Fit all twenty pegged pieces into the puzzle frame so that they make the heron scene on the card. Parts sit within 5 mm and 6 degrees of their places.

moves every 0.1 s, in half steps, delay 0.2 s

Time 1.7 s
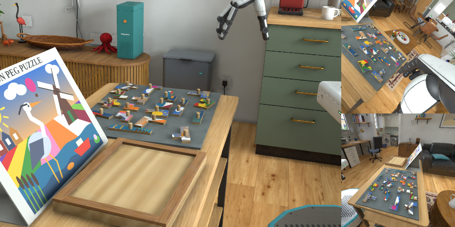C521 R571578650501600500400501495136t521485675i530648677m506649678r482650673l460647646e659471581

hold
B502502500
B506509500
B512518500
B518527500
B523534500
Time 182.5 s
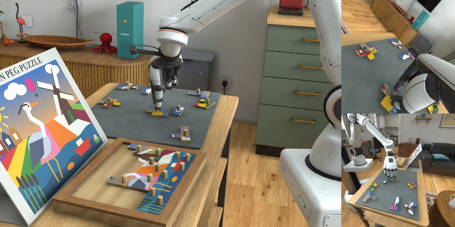C521 R493624589500600500482500598003t521549676i522584679m509562605r486557594l470556584e583506517

hold
hold
hold
Rt500504501i501494500
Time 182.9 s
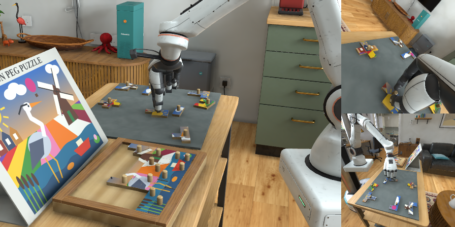C521 R494626588500600500482500598003t521549676i522584679m509562605r486557594l470556584e583506518

hold
Rt500505500i501493500
Rt500503499i500496499
Rt500505498i501494498m500500497r500500497l501500498
Rm500500495r500500496l501500496
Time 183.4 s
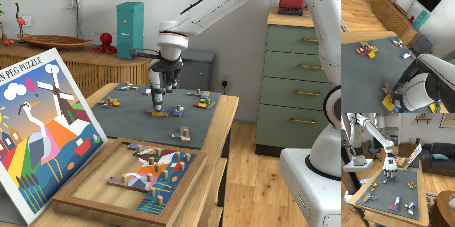C521 R493626588500600500482500598000t521551677i523581680m509562605r486557594l470556584e583506518

Rt501506498r500500496
Rm500500495r500500496l500501496
R502494500
R502486500m500500496r500501497l500501497
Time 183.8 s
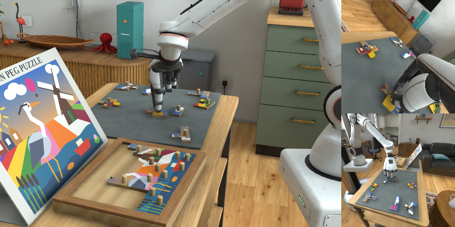C521 R493626588500600500482500598000t521551677i523580679m509562601r486557590l470556581e583506518

R502474500
R500464498t501505499r500502498
R500466498
R500478500
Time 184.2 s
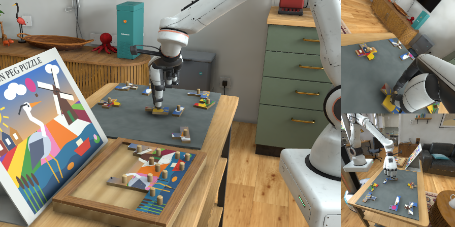C521 R494622589500600501482499598000t521551677i523580679m509562596r486558586l469557577e584505517

R502490500
hold
hold
hold
